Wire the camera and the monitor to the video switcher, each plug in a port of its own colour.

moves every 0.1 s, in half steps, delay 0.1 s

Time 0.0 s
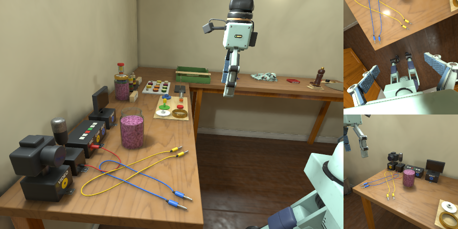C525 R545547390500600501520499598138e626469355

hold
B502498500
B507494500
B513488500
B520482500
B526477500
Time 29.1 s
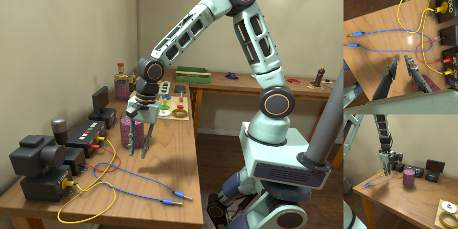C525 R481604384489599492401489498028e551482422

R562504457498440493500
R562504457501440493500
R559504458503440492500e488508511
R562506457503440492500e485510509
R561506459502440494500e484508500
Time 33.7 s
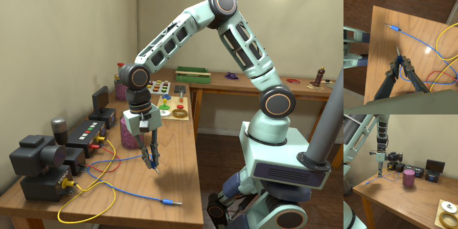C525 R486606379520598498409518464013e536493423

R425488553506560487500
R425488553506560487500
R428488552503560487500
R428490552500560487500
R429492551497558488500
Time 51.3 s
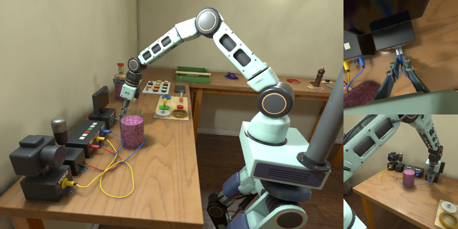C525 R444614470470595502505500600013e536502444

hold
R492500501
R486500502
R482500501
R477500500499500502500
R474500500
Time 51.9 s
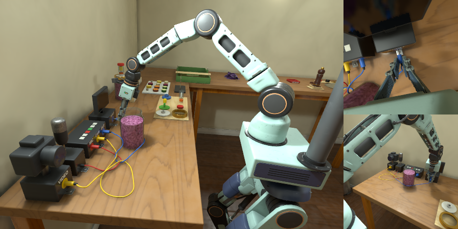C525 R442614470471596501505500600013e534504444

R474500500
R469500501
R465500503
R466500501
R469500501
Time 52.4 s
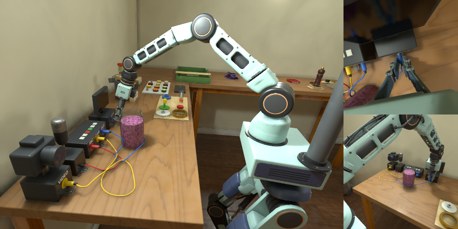C525 R439614471472596501505501600013e531507444

hold
hold
R484500500
R492500501
R497500500
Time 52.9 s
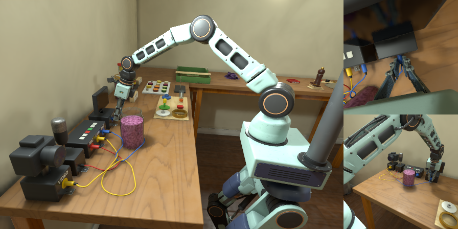C525 R438614471472596501505501600013e532507444

R500500500
R503500500
hold
hold
hold
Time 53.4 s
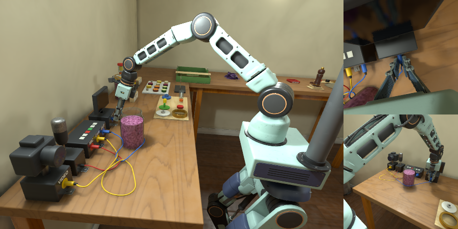C525 R438614470470595501505500600013e533506444

hold
R502500501500500500515
hold
hold
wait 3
R504488498500500500540
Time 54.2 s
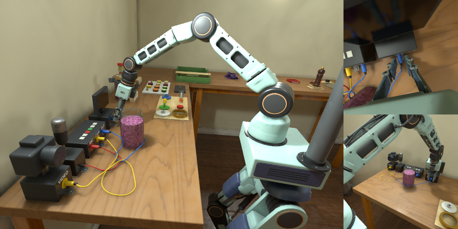C525 R439614471470595501505500600028e533506444

R511466499500500500540
R521442499500500500540
R534422499500500500540
R547412496500500500540
R555408498501500498540
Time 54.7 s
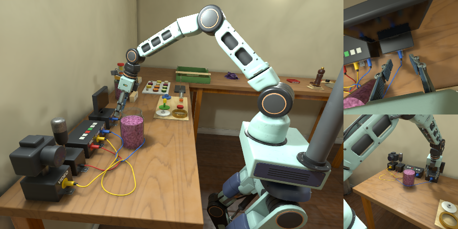C525 R444600470469595501505500600073e542494441

R557416499500498497540
R550430499498498499540
R538448500498500499530
R525466497
R512482497
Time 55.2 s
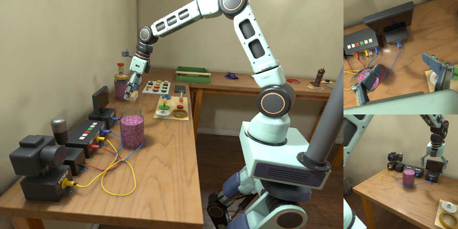C525 R458581470470595501505500600138e555483436

hold
R502500501
hold
hold
hold
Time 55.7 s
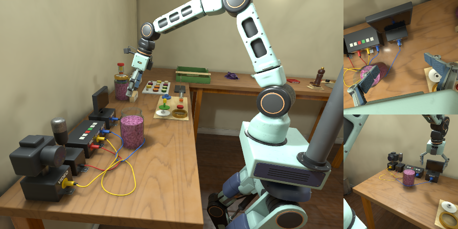C525 R459579470470595501505500600138e556483436

hold
hold
hold
hold
hold
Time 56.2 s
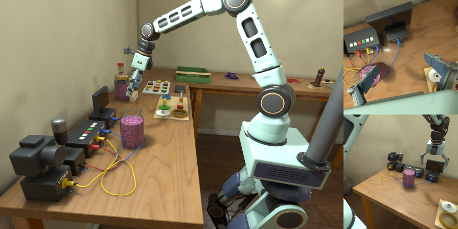C525 R459579470470595501505500600138e556483436

hold
hold
hold
hold
hold
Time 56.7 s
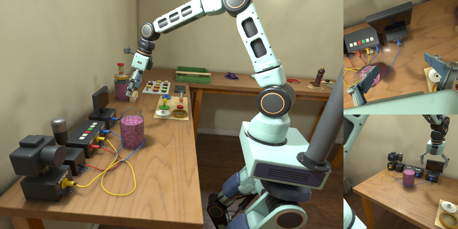C525 R459579470470595501505500600138e556483436

done
